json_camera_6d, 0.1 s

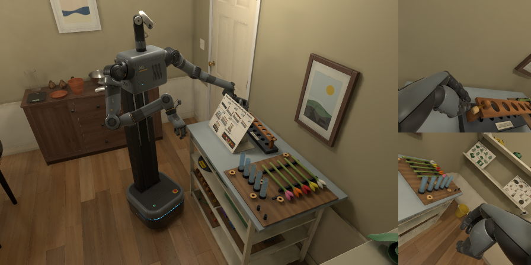R -113 13 1568, -2 82 57, 63 45 -64, 25, tips 17 26 123, 25 67 125, 6 68 125, -13 40 67. L 384 -192 2171, 22 86 -47, -93 5 -36, 0, tips 16 -41 123, 24 -53 125, 6 -50 124, -13 -40 62. Base. Camera 1186, 0 -83 -56
{"right": {"position": [-0.113, 0.013, 1.568], "rotation": [0.779, -0.345, 0.523, 0.626, 0.452, -0.635], "gripper": 0.025, "thumb": [0.017, 0.026, 0.123], "index": [0.025, 0.067, 0.125], "middle": [0.006, 0.068, 0.125], "ring": [-0.013, 0.040, 0.067]}, "left": {"position": [0.384, -0.192, 2.171], "rotation": [0.290, -0.516, -0.806, -0.930, 0.045, -0.364], "gripper": 0.000, "thumb": [0.016, -0.041, 0.123], "index": [0.024, -0.053, 0.125], "middle": [0.006, -0.050, 0.124], "ring": [-0.013, -0.040, 0.062]}, "base": [0.000, 0.000, 0.000]}

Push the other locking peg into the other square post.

{"right": {"position": [-0.113, 0.013, 1.568], "rotation": [0.779, -0.345, 0.523, 0.626, 0.452, -0.635], "gripper": 0.025, "thumb": [0.017, 0.026, 0.123], "index": [0.025, 0.067, 0.125], "middle": [0.006, 0.068, 0.125], "ring": [-0.013, 0.040, 0.066]}, "left": {"position": [0.385, -0.189, 2.174], "rotation": [0.291, -0.515, -0.806, -0.930, 0.046, -0.365], "gripper": 0.000, "thumb": [0.017, -0.045, 0.122], "index": [0.024, -0.050, 0.124], "middle": [0.006, -0.049, 0.124], "ring": [-0.013, -0.041, 0.061]}, "base": [0.000, 0.000, 0.000]}
